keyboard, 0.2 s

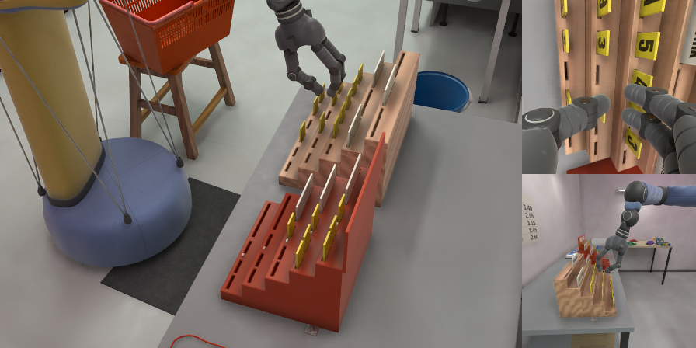R 97 899 1221, 36 92 -14, 86 -38 -33, 14, tips 0 -10 176, 15 26 178, -15 26 179. Base. Camera 1054, -3 69 72, 100 4 0

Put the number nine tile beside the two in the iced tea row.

> d14 f4 w46
